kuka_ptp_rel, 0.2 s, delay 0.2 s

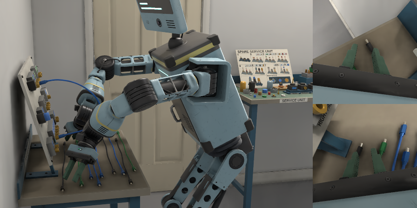R joints 116 7 -125 80 -114 90 -37, 574 -166 42, 33 -63 -70, -88 -47 0, 28. L joints 117 35 -126 97 -136 78 -52, 588 324 44, 48 52 -71, 74 -67 0, 34. Torso joints 422. Base. Camera 611 1815 674, -22 -95 -23, -97 22 1

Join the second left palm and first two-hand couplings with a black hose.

R: PTP_REL {A1 -1.40, A2 -1.17, A3 -0.03, A4 -6.18, A5 -0.04, A6 -1.83, A7 -3.61}
L: PTP_REL {A1 -1.26, A2 -1.32, A3 0.52, A4 -6.15, A5 0.85, A6 -3.04, A7 -2.81}
